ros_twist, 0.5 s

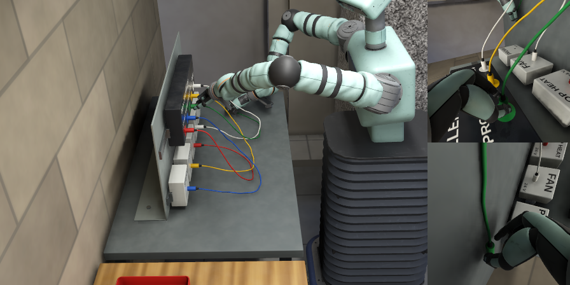R 541 -332 15, 53 -58 -61, 74 67 0, 16, tips 12 19 104, 13 59 105, 6 36 62. L 641 -1 217, 78 0 -62, 1 100 0, 2, tips 14 -29 104, 13 -50 105, 6 -38 52. Base. Camera 419 1623 1117, 9 -83 -54, -100 -6 -7

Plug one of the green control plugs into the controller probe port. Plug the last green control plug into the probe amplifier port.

right_twist: {linear: {x: 0.003, y: -0.002, z: 0.106}, angular: {x: 0.00, y: 0.02, z: 0.00}}
right_gripper: {position: 0.016}
right_thumb: {thumb_x: 0.000, thumb_y: 0.000, thumb_z: 0.000}
right_index: {index_x: 0.000, index_y: 0.000, index_z: 0.000}
right_middle: {middle_x: 0.000, middle_y: 0.000, middle_z: 0.000}
left_twist: {linear: {x: 0.014, y: 0.003, z: 0.001}, angular: {x: 0.00, y: 0.00, z: 0.00}}
left_gripper: {position: 0.000}
left_thumb: {thumb_x: 0.000, thumb_y: 0.000, thumb_z: 0.000}
left_index: {index_x: 0.000, index_y: 0.000, index_z: 0.000}
left_middle: {middle_x: 0.000, middle_y: 0.000, middle_z: 0.000}
cmd_vel: {linear: {x: -0.001, y: 0.000}, angular: {z: -0.001}}
